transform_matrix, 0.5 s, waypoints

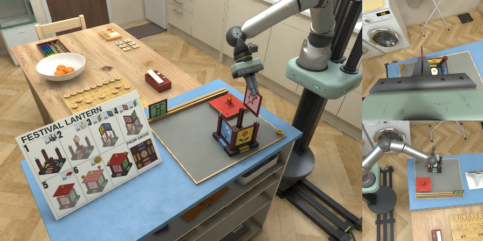R 664 147 250, 12 70 -70, 99 -17 -1, 2. Base. Camera 1401 706 858, -44 -62 -65, -82 58 1
matrix: 0.122 0.986 0.117 0.664 0.689 -0.169 0.704 0.147 0.714 -0.005 -0.700 0.250; gripper: 0.002
base: 0.000 0.000 0.000

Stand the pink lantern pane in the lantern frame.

matrix: 0.124 0.984 0.127 0.664 0.685 -0.177 0.707 0.147 0.718 -0.001 -0.696 0.174; gripper: 0.000
